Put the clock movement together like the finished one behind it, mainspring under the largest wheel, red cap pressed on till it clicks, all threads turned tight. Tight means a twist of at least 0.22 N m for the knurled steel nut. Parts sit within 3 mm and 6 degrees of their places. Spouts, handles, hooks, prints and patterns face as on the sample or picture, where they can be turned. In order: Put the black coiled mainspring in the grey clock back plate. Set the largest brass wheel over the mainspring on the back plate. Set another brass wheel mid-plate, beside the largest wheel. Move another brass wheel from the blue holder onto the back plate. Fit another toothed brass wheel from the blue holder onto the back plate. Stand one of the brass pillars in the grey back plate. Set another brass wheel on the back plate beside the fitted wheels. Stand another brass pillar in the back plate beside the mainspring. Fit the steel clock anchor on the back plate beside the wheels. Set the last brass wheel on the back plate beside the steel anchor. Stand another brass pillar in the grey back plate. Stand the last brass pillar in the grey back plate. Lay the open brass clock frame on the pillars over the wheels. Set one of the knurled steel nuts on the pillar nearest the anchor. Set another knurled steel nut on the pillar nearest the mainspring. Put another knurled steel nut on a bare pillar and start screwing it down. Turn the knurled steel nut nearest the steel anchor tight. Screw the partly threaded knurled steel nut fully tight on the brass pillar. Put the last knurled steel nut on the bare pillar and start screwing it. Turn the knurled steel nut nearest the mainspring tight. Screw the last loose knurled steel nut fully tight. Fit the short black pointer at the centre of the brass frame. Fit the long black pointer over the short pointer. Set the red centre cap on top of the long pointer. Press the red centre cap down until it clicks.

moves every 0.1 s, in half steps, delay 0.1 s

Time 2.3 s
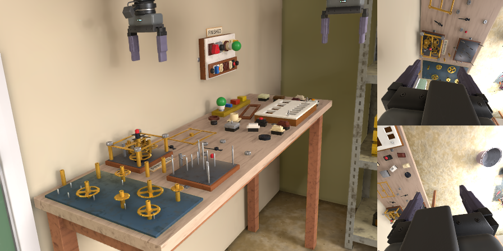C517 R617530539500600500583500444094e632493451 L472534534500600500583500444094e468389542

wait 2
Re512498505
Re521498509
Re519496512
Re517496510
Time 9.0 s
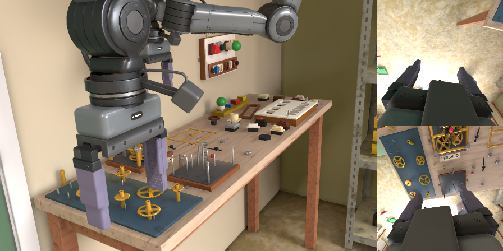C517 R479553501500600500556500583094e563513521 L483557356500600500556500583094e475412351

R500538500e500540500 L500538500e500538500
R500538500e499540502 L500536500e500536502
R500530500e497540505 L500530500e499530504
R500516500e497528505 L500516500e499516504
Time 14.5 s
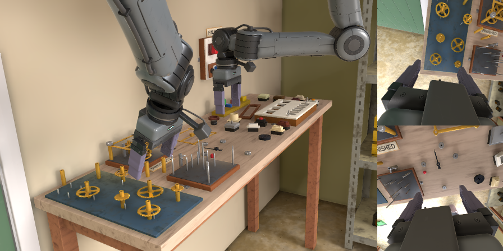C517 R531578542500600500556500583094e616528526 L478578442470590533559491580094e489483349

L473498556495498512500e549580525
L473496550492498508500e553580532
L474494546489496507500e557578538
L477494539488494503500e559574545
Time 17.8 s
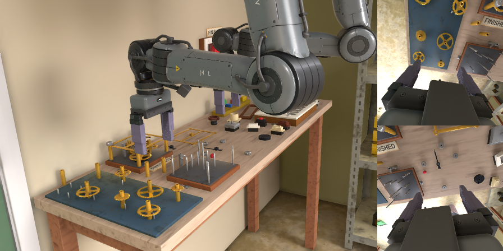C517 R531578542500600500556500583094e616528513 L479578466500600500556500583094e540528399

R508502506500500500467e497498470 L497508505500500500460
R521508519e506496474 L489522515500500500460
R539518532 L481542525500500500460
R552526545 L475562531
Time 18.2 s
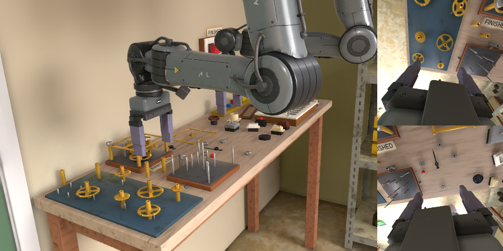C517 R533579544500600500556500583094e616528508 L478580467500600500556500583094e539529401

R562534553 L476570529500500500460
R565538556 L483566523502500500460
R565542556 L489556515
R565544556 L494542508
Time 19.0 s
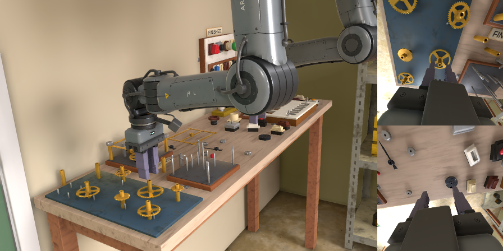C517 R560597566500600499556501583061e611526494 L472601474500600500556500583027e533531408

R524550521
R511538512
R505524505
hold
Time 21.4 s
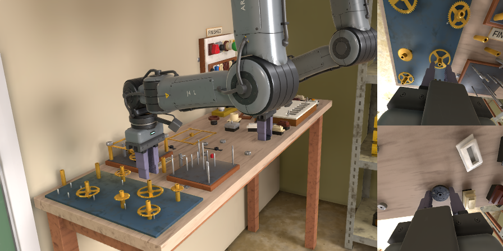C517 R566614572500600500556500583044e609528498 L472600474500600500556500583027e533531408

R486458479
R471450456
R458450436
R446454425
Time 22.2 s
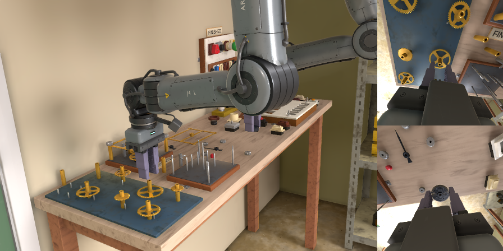C517 R550597549500600500556500583044e623524498 L472600474500600500556500583027e533531408

R440474414
R438476414
R438476414
R440480414
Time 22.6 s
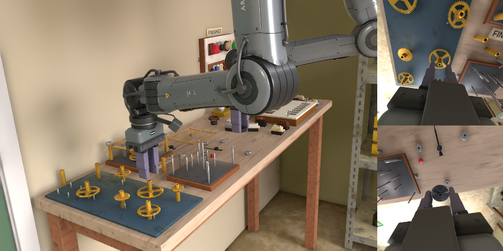C517 R536591528500600500556500583044e623526517 L472600474500600500556500583027e533531408

R440482414
R438484414
R435486413
R440492416
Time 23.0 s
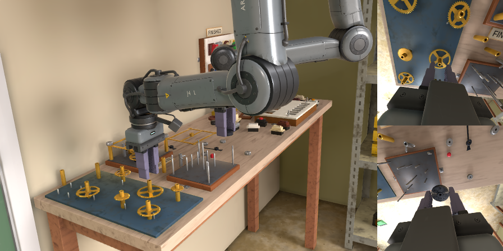C517 R525587511500600500556500583044e613529523 L472600474500600500556500583027e533531408

R446496423
R456506439
R469516456
R484530475
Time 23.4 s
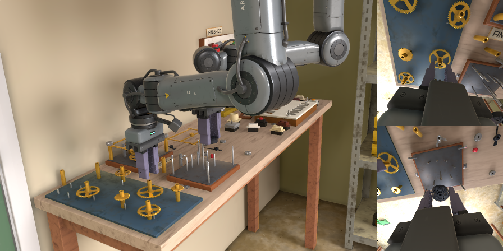C517 R512588493500600500556500583044e597531520 L472600474500600500556500583027e533531408

R496542491
R500544500
R500536502
R500518500
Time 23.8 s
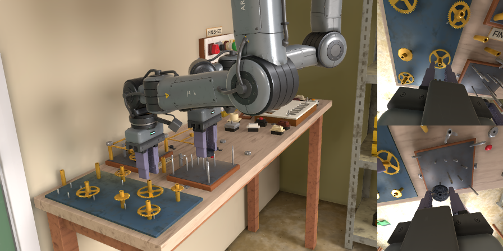C517 R511595491500600500556500583044e596531518 L472600474500600500556500583027e533531408

R500506500
hold
hold
hold
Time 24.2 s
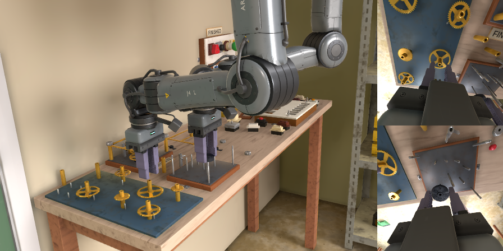C517 R511598491500600500556500583044e596531517 L472600474500600500556500583027e533531408

R500502502 L500514500
R500506502 L500528498
R500512500 L500530500
R500518500 L500526500500500500473
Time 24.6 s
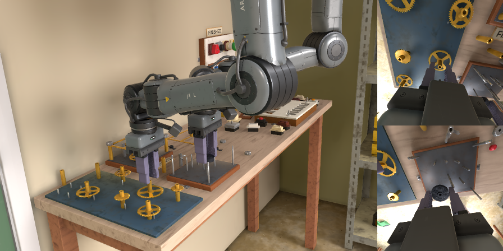C517 R511599492500600500556500583044e596531517 L472604474500600500556500583027e533531409

R500526500 L498518500
R500532500
R500534500 L500502500
R500534500
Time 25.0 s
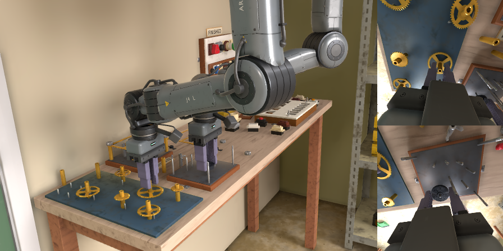C517 R511606492500600500556500583044e595531515 L472607474500600500556500583011e532531409

R500526500
R500514500500500500510
R500506500
hold
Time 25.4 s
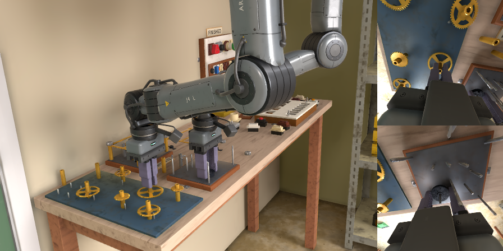C517 R511610492500600500556500583044e595531513 L472607474500600500556500583011e532531409

hold
hold
hold
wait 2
R500474500 L500478500
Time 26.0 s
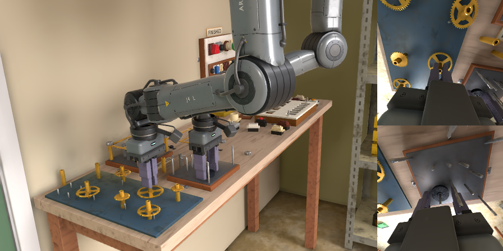C517 R510610492500600500556500583054e595531513 L472607474500600500556500583011e532531409

R500444502 L502456501
R501422514 L509448504
R506414532 L521450509
R510422557 L544454520
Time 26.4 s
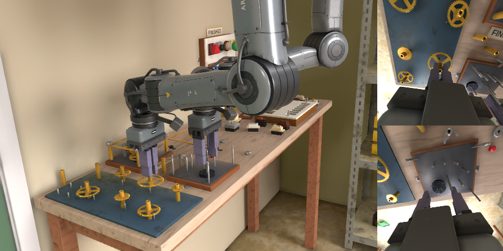C517 R511597494500600500556500583054e597531517 L474599474500600500556500583011e533531408

R513438579 L565458531
R517460595 L581466538
R517480603500500500472 L586474541
R518496607 L588484540
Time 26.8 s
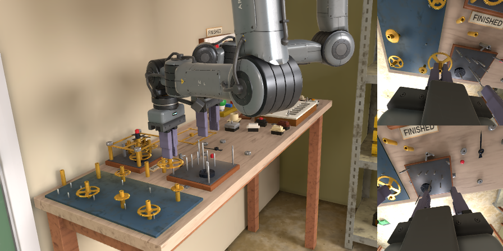C517 R514585514500600499556501583054e604531520 L491589482500600500556500583011e532530402

R516506607 L586492541500502500500
R516514605 L575504537
R517522603 L561514530
R516526591 L540520519
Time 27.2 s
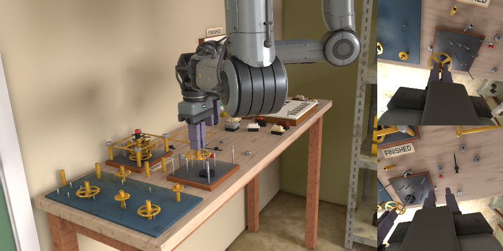C517 R518587538500600499556501583026e606531516 L508590490500600500556500583011e527530402

R512526575 L521520509
R507524554 L507514504
R504522534
R502514516 L500500500
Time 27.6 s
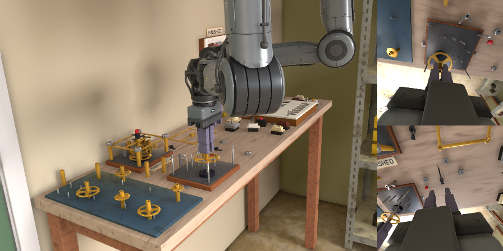C517 R520592550500600499556501583026e603531514 L511593492500600500557500583011e527530403

hold
hold
hold
hold
L500504500
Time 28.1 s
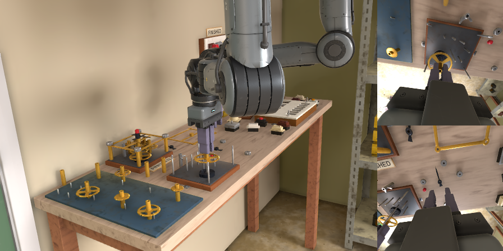C517 R521593551500600500556500583026e603531514 L511593491500600500557500582011e527530403

L498508499500498500500
L498512499
L500516500
L502520500
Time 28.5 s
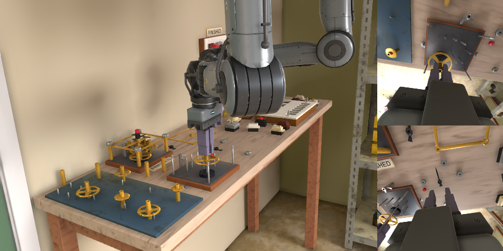C517 R521593551500600500556500583026e603531514 L511595491500600500556500583011e528530403

L500524500
L500524500
L500522500
L500518500
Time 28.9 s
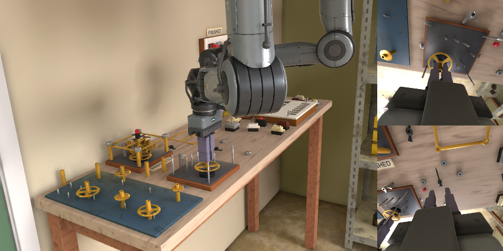C517 R521593551500600500556500583026e603531514 L511600491500600500556500583011e528530404

L500514500500500500510
L500506500500500500508
hold
hold
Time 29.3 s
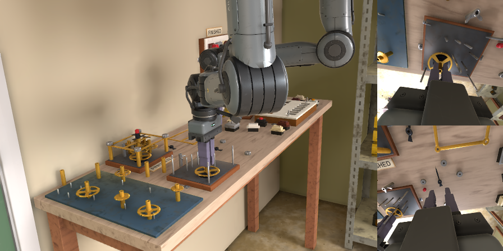C517 R521593551500600500556500583026e603531514 L510603491500600500556500583019e529530405

hold
hold
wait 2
L500480500
L494462499
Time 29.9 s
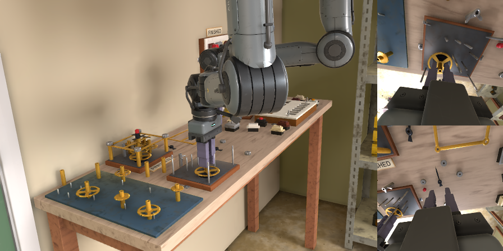C517 R521593551500600500556500583026e603531514 L511603491500600500556500583019e529530404

L472460495
L447466486500500500508
L421474478
L401484475
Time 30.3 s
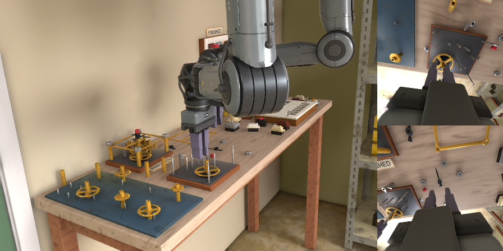C517 R521593551500600500556500583026e603531514 L502594489500600500556500583019e530530404

L393492475
L392496473
L392498473
L392502473
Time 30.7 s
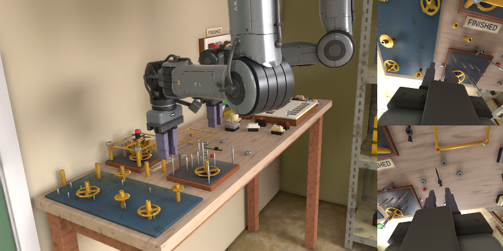C517 R521593551500600500556500583026e603531514 L482592484500600500556499583027e531531408

L392504473
L392506473
L392510473
L395512474
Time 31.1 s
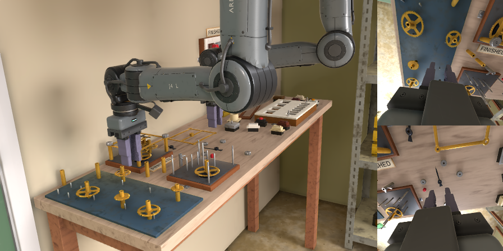C517 R521593551500600500556500583026e603531514 L458593478500600500556500583027e525531417

L405512476
L419512479
L440514484
L463514491
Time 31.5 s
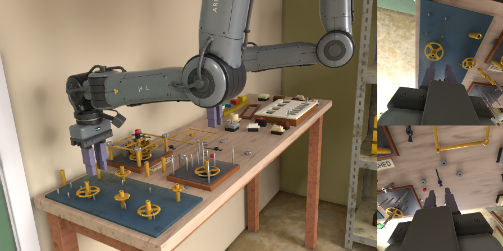C517 R520593551500600500556500583026e603531514 L436597473500600500556500583027e510529425

L484510496
hold
hold
hold
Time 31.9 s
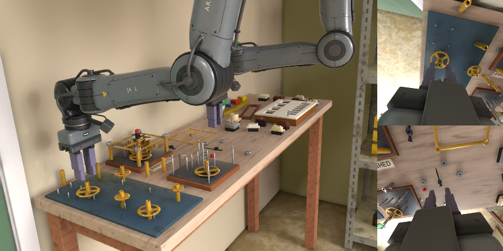C517 R521593551500600500556500583026e603531514 L432598472500600500556500583027e509529425

hold
L500514498
L500528498
L500530498
L500526500500500500474
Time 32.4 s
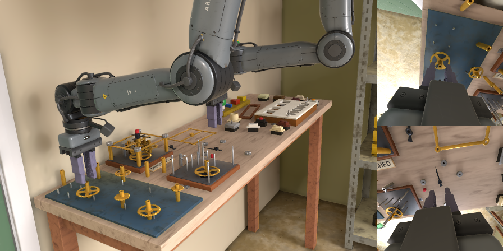C517 R521593551500600500556500583026e603531514 L432602471500600500556500583027e508529425

L498516500
L498506500
hold
hold
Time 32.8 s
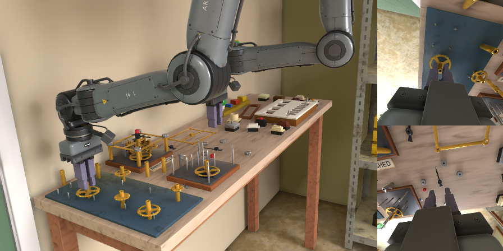C517 R520593551500600500556500583026e603531514 L432605471500600500556500583011e507529426

hold
hold
L502476501
L509452504
L532440513
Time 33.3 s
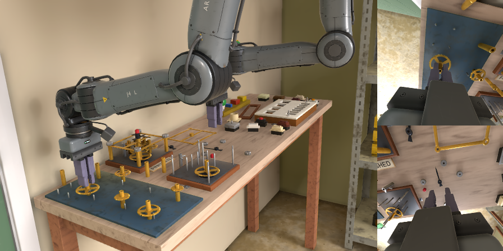C517 R521593551500600500556500583026e603531514 L433600472500600500556500583010e509529425

L559438523
L582446533500498500500
L594458539
L598466540500498498500
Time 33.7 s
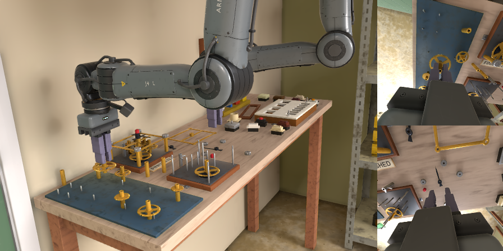C517 R521593551500600500556500583026e603531514 L447589477499600500555500583010e517531422

L600470539500498498500
L600476539
L601480541500498500500
L603482541500496500500
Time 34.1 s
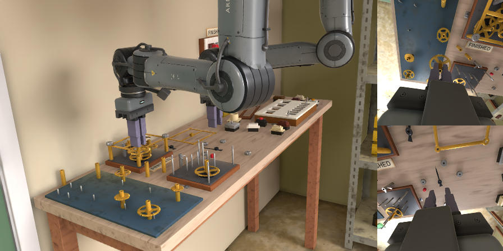C517 R521593551500600500556500583026e603531514 L469583486500600500554500584010e525531416

L603486541
L603488541500498498500
L601492541500496498500
L592494539
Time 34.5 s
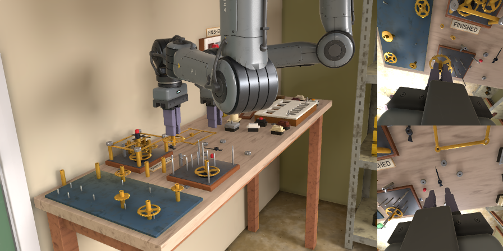C517 R521593551500600500556500583026e603531514 L492580495500600499552501585010e526531411

L578498532
L557504523
L537508516502498500500
L518506508
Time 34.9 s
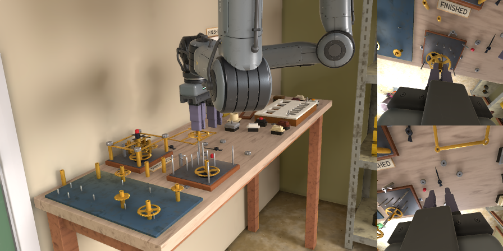C517 R521593551500600500556500583026e603531514 L507580501500600499551501586010e524531412

hold
L500500500
hold
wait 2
L500504500
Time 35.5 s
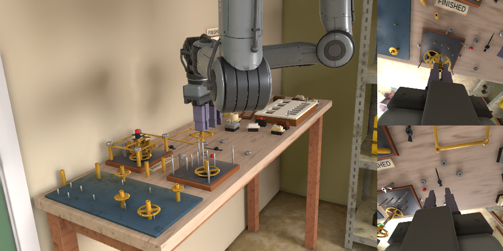C517 R521593551500600500556500583026e603531514 L509580502500600500550500586010e524531413

L500508500
L500512500
L500518500
L500526500
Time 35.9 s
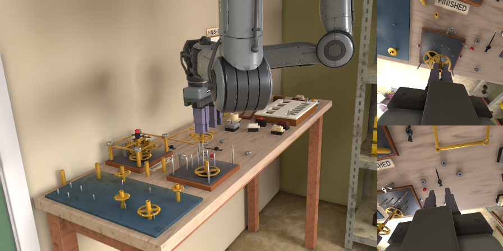C517 R521593551500600500556500583026e603531514 L508583502500600500550500586010e525531413

L500536500
L500540500
L500540500
L500540500
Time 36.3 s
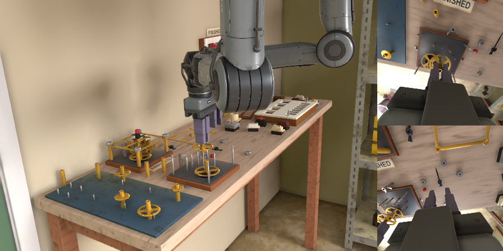C517 R521593551500600500556500583026e603531514 L508591502500600500550500586010e525531413

L500540500
L500540500
L500538500
L500528500
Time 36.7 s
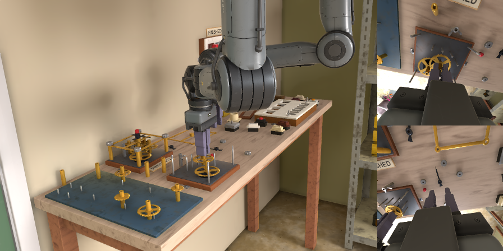C517 R521593551500600500556500583026e603531514 L508601502500600500550500586010e526531414

L500516500500500500510
L500506500500500500508
hold
hold
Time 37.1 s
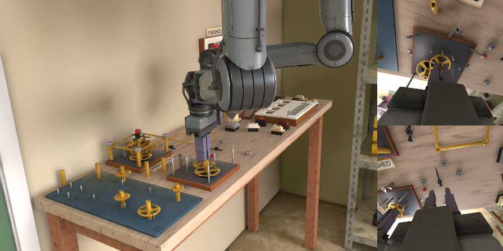C517 R521593551500600500556500583026e603531514 L508603502500600500550500586020e526531414

L500500500
hold
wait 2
L500476500
L500450500
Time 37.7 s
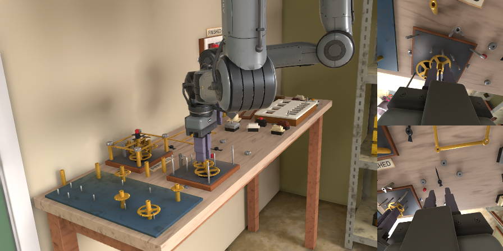C517 R521593551500600500556500583026e603531514 L508602502500600500550500586018e526531414

L500438500
L500438498500500500508
L496450491
L489468480
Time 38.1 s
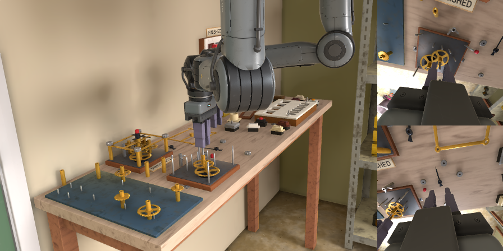C517 R521593551500600500556500583026e603531514 L508590502500600501550500586018e525531413

L475486459
L464498437
L457506418
L451510411
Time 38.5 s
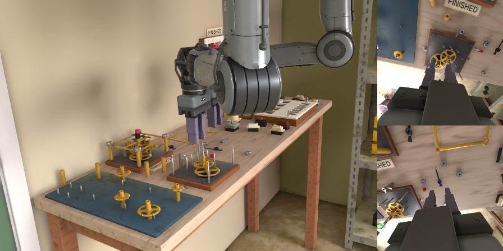C517 R520593551500600500556500583026e603531514 L503586493500600501550500586026e527531405

L449514410
L449516410
L449516412
L449518412
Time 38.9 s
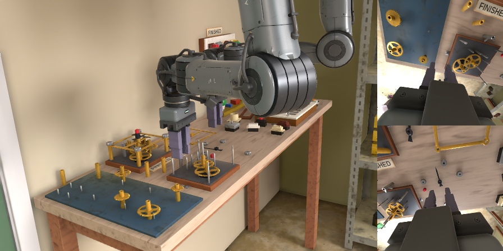C517 R521593551500600500556500583026e603531514 L491589470500600501551499586026e541527394

L449520412
L452522413
L456524422
L463524435
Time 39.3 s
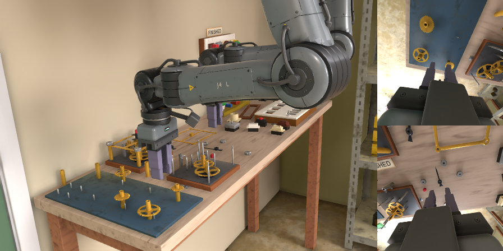C517 R521593551500600500556500583026e603531514 L481593453500600501551499586026e551525396

L474520455
L483516471
L491510488
L497504497
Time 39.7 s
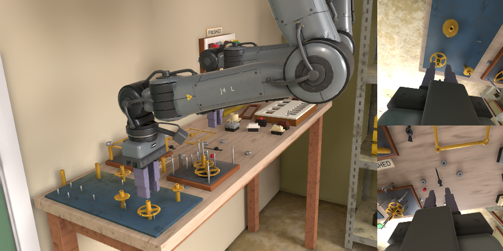C517 R521593551500600500556500583026e603531514 L475598442500600501550499586026e554525402

hold
hold
hold
L500514502
L500526502
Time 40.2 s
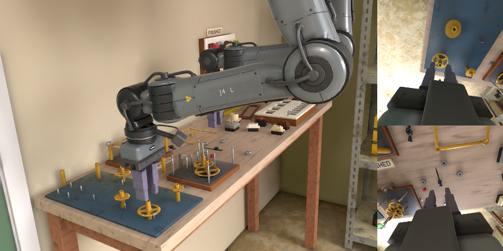C517 R521593551500600500556500583026e603531514 L475599442500600500550500586026e554525401

L500530500
L500526500500500500474
L500516500
L500508500
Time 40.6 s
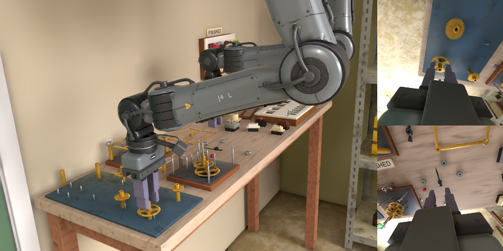C517 R521593551500600500556500583026e603531514 L475604442500600500550500586026e553525401

hold
hold
hold
hold
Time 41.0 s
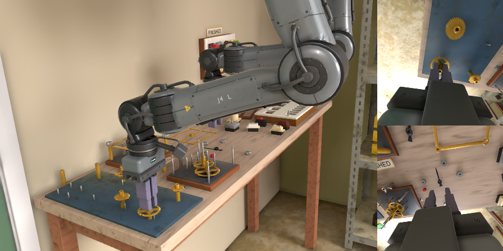C517 R521593551500600500556500583026e603531514 L475605442500600500550500586011e552526401

hold
L500480502
L503458505
L516450523
L527450543500498500500
